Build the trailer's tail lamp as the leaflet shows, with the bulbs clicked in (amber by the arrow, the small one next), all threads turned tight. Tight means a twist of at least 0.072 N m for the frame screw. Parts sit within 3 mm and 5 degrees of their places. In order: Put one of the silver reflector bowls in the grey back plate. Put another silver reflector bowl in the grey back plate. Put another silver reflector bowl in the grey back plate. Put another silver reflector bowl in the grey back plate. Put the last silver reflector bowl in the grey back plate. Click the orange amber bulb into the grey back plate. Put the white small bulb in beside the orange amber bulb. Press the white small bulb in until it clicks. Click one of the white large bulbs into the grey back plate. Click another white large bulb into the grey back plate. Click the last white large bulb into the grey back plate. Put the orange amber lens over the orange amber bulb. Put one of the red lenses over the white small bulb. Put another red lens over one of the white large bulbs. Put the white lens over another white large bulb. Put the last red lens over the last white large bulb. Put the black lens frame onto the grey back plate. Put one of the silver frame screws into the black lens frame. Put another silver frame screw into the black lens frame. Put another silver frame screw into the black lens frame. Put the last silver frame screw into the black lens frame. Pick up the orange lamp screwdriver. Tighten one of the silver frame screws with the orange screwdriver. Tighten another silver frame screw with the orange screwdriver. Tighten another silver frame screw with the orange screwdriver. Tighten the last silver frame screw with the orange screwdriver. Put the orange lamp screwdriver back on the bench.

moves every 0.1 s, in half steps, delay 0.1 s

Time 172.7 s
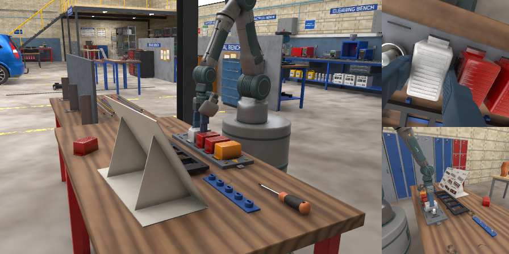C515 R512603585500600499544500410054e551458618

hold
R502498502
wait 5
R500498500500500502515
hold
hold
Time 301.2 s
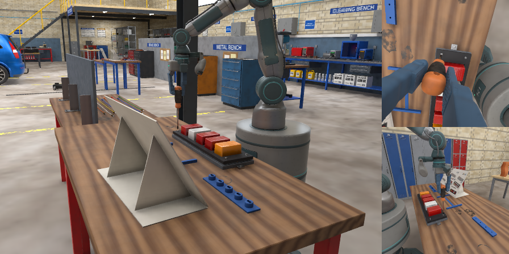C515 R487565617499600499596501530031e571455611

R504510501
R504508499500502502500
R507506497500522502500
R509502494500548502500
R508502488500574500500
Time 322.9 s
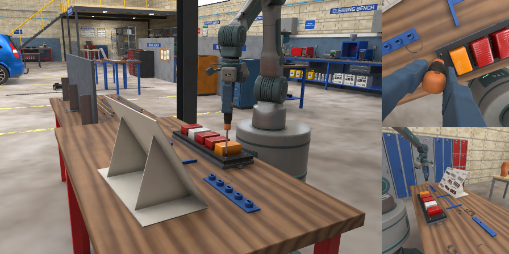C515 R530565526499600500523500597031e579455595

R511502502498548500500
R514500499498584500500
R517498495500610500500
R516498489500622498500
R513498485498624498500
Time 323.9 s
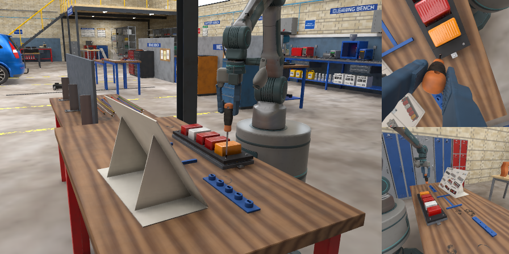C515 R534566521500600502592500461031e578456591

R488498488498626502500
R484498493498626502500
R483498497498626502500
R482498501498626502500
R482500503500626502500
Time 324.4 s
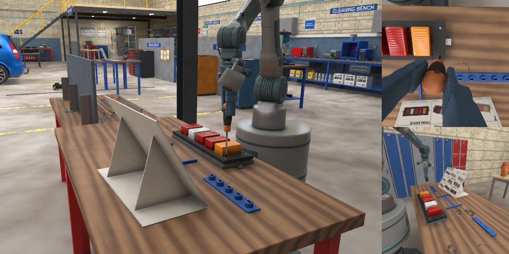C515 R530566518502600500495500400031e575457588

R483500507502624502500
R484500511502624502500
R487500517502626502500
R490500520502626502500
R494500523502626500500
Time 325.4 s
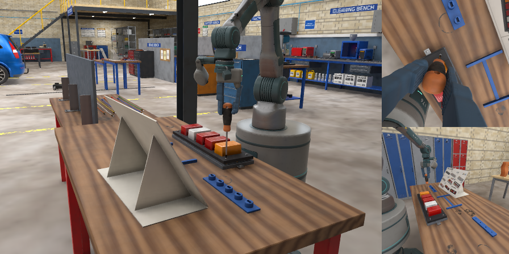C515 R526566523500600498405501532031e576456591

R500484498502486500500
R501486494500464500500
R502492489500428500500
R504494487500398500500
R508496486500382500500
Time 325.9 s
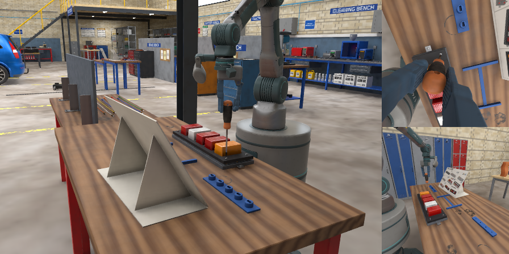C515 R526564521501600499401501489031e575456590

R510498486498378500500
R514498489498378500500
R515498491500378500500
R518496497500378500500
R518498499500376500500
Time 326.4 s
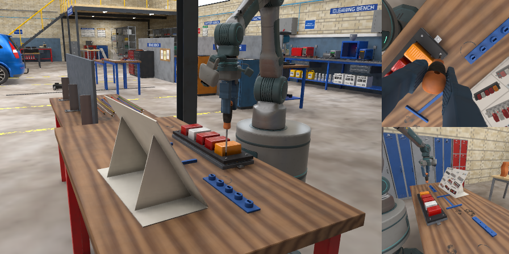C515 R528564518501600500452501412031e575457588

R519496504500376500500
R520496506500376500500
R518496511500378498500
R515498513502378500500
R512498518502378500500
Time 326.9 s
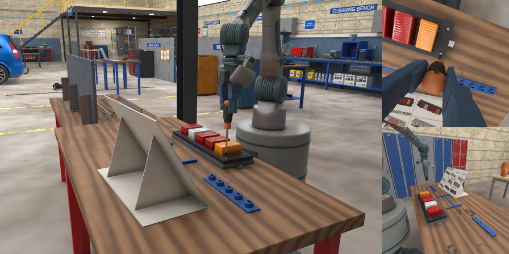C515 R533564518501600501555500416031e577456590

R510498519500376500500
R504496520500376500500
R500496520502376500500
R496496521502378500500
R494498520502378500500
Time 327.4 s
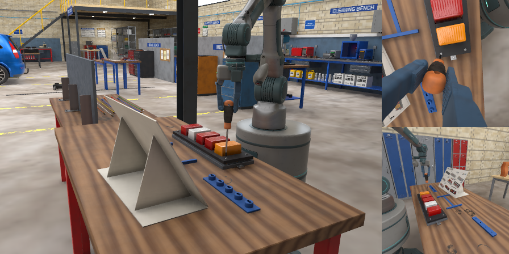C515 R534564523500600501598500520031e579455593

R491498518500376502500
R489498514500378502500
R488496511500394502500
R489496508500414500500
R493496505500440500500
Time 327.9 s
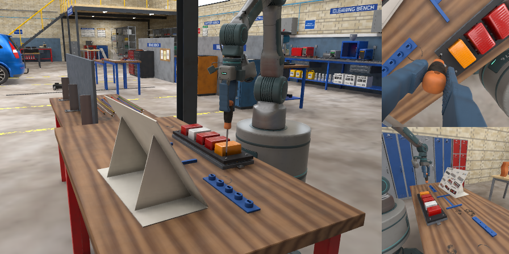C515 R531564526499600500545500589031e579455595

R495498505500462502500
R498498502500482502500
hold
hold
hold
R500502502
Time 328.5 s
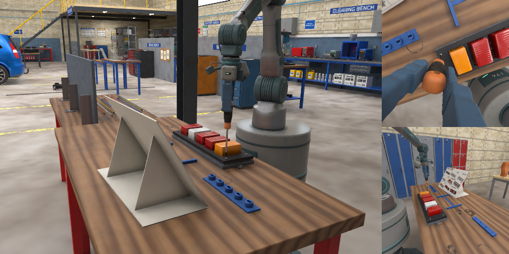C515 R530564526498600500523500597031e579455595

R501506504
R501508504
R503508504500502500500
R505504503500522500500
R509502502498548500500
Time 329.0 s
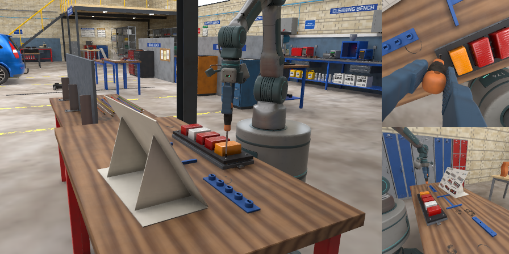C515 R531566526499600500528500596031e579455594

R514500499498582500500
R517498495500608500500
R516498489500624498500
R513498485498626498500
R509498484498626498500
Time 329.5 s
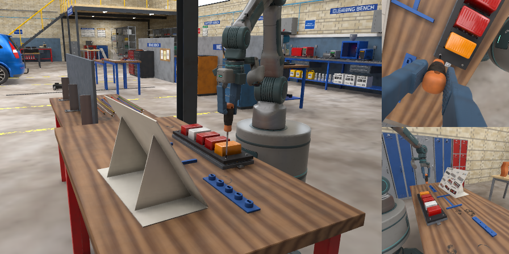C515 R534566524499600502593500537031e579455593

R505498483496626501500
R501498482496626501500
R495498483496626501500
R489498486496626501500
R488498488496626503500
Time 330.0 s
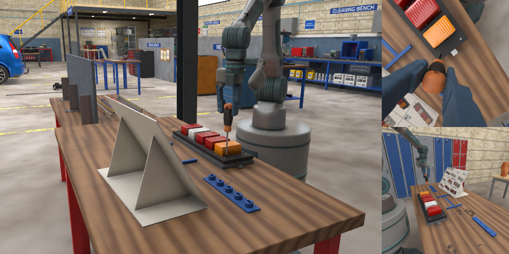C515 R534566520501600503581500442031e577456589

R484500493498626502500
R483500495498626502500
R480500502498626502500
R481500506501626504500
R481500510501626504500
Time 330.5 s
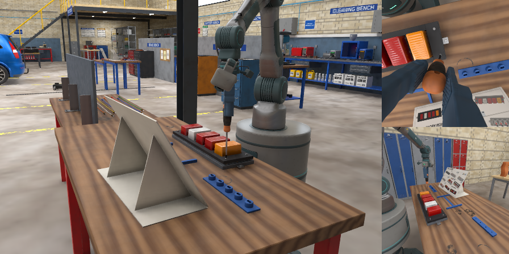C515 R529566518503600500474500404031e574457587

R484500513500624502500
R487500519500624502500
R490500520502626502500
R494500522502626502500
R498500523504622499500
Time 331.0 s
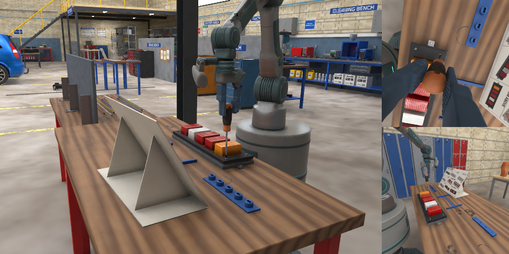C515 R526566520501600497405500469031e574457589

R499498518504600499500
R503496514504572499500
R501492506502538500500
R500486502502512500500
R500482498502486500500
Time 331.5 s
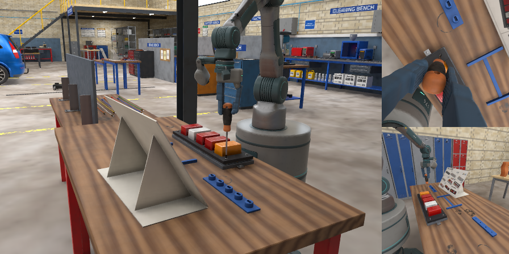C515 R526566523500600498406501534031e576456591

R501486494500464500500
R502492489500428500500
R504496487500398500500
R506498487500382500500
R510498486498378500500
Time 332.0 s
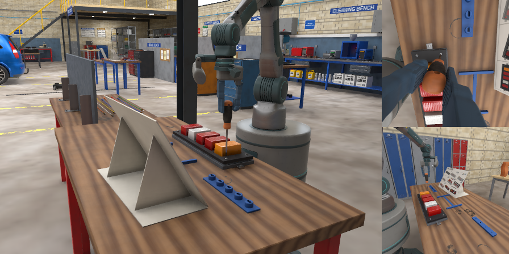C515 R526564520501600499402501479031e575456590

R514496489498378500500
R517496493500378500500
R518496497500378500500
R518498499500376500500
R519498502500376500500
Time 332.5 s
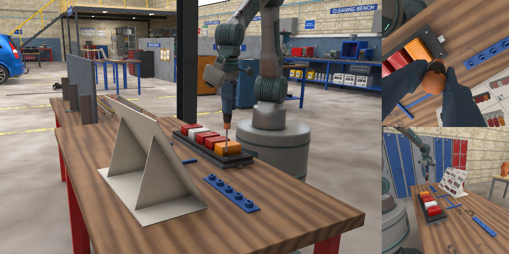C515 R530564517501600500483501402031e575457588

R520498506500378500500
R516496511500378500500
R515496513500378498500
R511496516502376500500
R510498519502376500500
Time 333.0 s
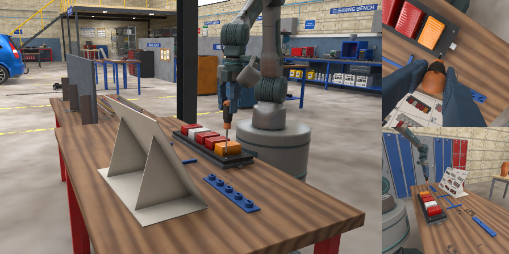C515 R534564519501600501579500438031e578456591

R506498521500376500500
R502498522500378500500
R496496521502378500500
R491496518502376502500
R489496516502376502500
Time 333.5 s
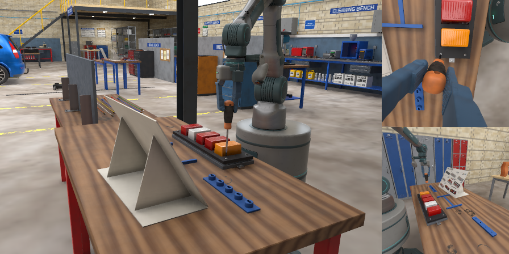C515 R533564524499600501591500540031e579455594

R489498514500380500500
R488498512500394500500
R489498508500412502500
R493496505500440502500
R496496503500464502500
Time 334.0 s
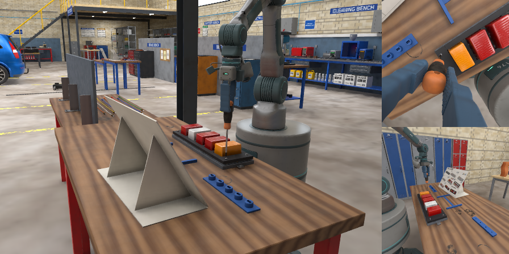C515 R531564526498600500530500595031e579455595

R498498502500484500500
R500498502500494500500
R501498504500498500500
hold
hold
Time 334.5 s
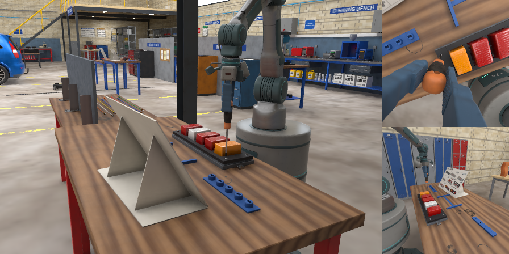C515 R530564526498600500523500597031e579455595

R502500502
R502504502
R502508502
R501508504500504500500
R505506503498522500500
R509502502498548500500
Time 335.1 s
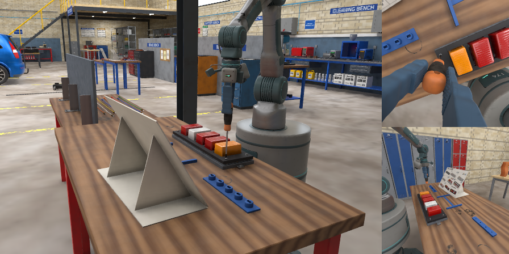C515 R530566526498600500524500597031e579455594

R514500499500582500500
R517498495500610500500
R516498489500624498500
R513498485498626498500
R509498484498626498500
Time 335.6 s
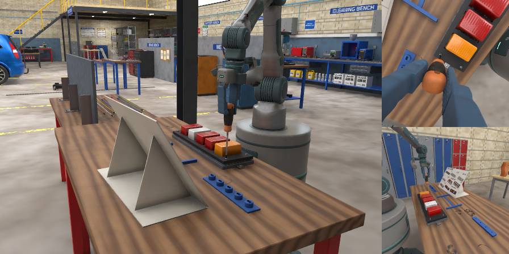C515 R533566525498600502583501556031e579455594

R505498483496626501500
R499498484496626501500
R495498483496626501500
R489498486496626501500
R488500488498626502500
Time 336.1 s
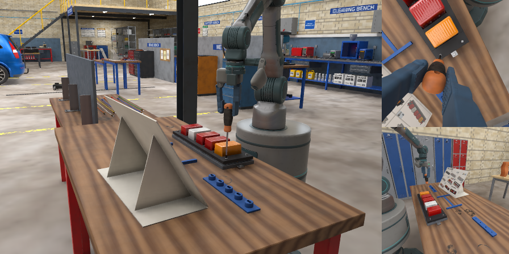C515 R534566520501600503581500442031e576457589

R484500493498626502500
R483500497499624504500
R482500501499624504500
R481500506501626504500
R481500510500626502500
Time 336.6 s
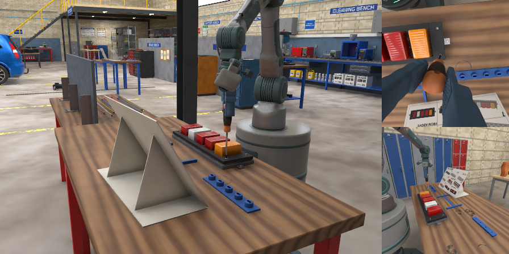C515 R530566517503600500496500400031e575457587

R483500516500626502500
R487500519500626502500
R490500520502626502500
R494500522504626501500
R496500523504622499500
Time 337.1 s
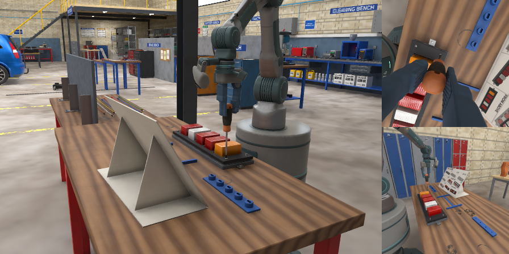C515 R526566520501600497405500469031e575457590

R499498518502600500500
R503498514502572500500
R501492506502538500500
R500486500502514500500
R500484498502498500500
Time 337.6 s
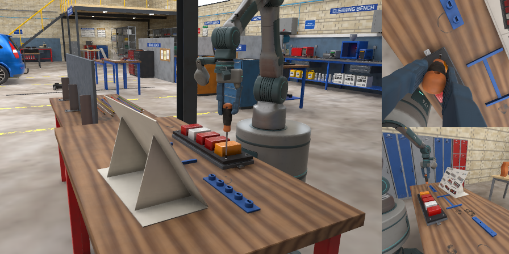C515 R526566523500600498406501533031e576456591

R500484500500490500500
R502492502500486500500
R500494500500486500500
R500494498500488500500
R500496498500480500500
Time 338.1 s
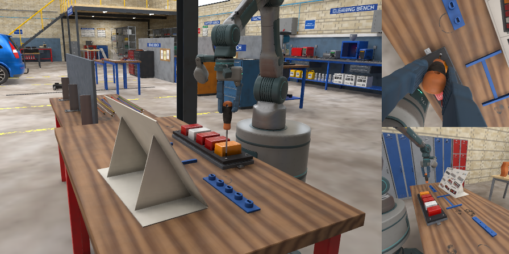C515 R526564522500600499403501525031e576456591

R503496495500444500500
R504496489500404500500
R508496486500382500500
R510498486500378500500
R514498489498378500500
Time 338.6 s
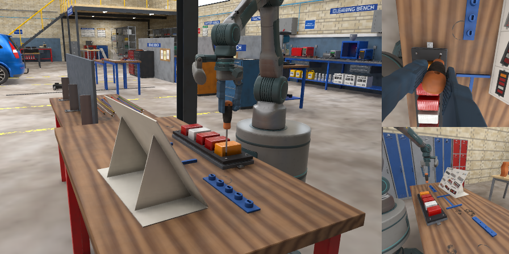C515 R526564520501600499405501469031e575457589

R517498491498378500500
R518498497500378500500
R518498501500378500500
R519496504500376500500
R520496506500376500500
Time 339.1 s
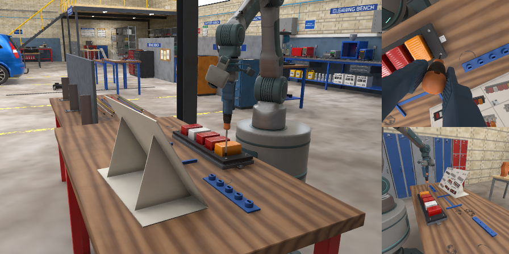C515 R530564517501600500482501402031e575457588

R516496511502376500500
R515498513502378500500
R511498516500378498500
R510496519500378500500
R504496522500376500500
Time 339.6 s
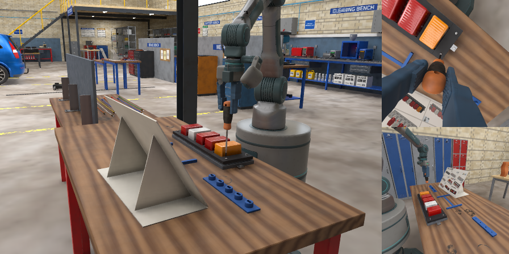C515 R534564519501600501579500438031e578456590

R502496520502376500500
R498498521502376500500
R494496520502378502500
R489496518500378502500
R487498515500380502500
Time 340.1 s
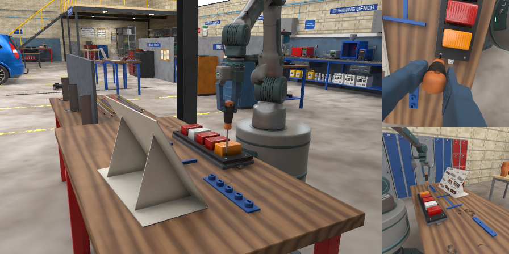C515 R533564524499600501587500550031e579455595

R488498511500394500500
R489498508502412500500
R493496505500440502500
R496498503500462502500
R498496502500482502500
